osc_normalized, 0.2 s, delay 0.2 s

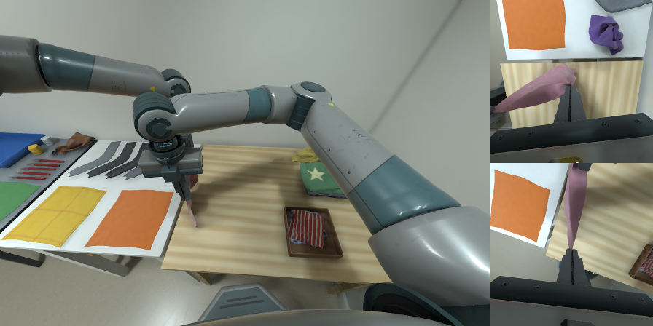R 415 138 241, 0 6 -100, 3 -100 -6, 2. L 603 146 222, 0 6 -100, 100 -4 0, 2. Base. Camera 136 -5 659, 68 -8 -73, -11 -99 0

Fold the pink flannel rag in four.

[0.006, -0.135, -0.077, 0.055, -0.003, 0.001, 0.96, 0.003, -0.134, -0.063, 0.067, 0.004, -0.001, 0.96, 0.000, 0.000, 0.000]
